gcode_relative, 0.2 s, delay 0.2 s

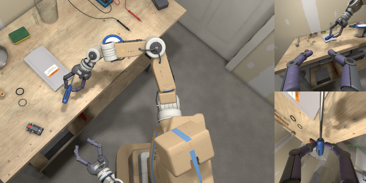R 520 -390 1005, 54 41 -73, -84 29 -46, 18, tips 0 -17 145, 0 18 145. L 448 -97 1071, 54 -82 -19, -84 -52 -15, 42, tips 0 30 146, 0 -29 147. Camera 386 131 2311, -14 -35 -93, -99 6 13

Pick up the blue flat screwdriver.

T1 G91 G1 X4.1 Y18.3 Z8.0 A-2.5 B-6.2 C10.2 S3.4
T2 G91 G1 X2.9 Y-18.0 Z-3.9 A0.3 B-0.3 C0.8 S42.4
